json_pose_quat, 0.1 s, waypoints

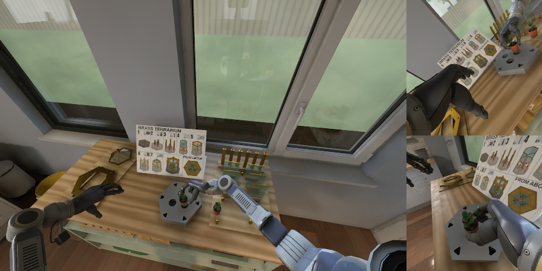R 478 52 88, -34 63 -70, 87 49 2, 32, tips 16 21 125, 24 69 126, 6 67 125, -10 43 56, -22 42 51. L 446 354 174, 26 -22 -94, -72 60 -34, 96, tips 15 12 123, 21 -106 124, 4 -106 125, -13 -107 122, -28 -104 102. Base. Camera 118 -7 802, 75 -7 -65, -9 -100 0
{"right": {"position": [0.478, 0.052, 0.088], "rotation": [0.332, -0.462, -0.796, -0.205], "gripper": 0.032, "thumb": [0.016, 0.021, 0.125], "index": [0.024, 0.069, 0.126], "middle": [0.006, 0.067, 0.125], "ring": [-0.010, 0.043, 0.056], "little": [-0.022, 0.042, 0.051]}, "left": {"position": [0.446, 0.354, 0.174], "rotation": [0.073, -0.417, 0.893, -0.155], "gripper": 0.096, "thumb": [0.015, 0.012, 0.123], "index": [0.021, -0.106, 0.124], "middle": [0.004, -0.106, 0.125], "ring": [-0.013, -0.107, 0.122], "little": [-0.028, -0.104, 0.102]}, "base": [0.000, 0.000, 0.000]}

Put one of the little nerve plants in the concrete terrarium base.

{"right": {"position": [0.478, 0.052, 0.059], "rotation": [0.332, -0.463, -0.797, -0.204], "gripper": 0.018, "thumb": [0.017, 0.039, 0.121], "index": [0.022, 0.058, 0.123], "middle": [0.006, 0.060, 0.123], "ring": [-0.011, 0.043, 0.055]}, "left": {"rotation": [0.074, -0.415, 0.894, -0.152]}}
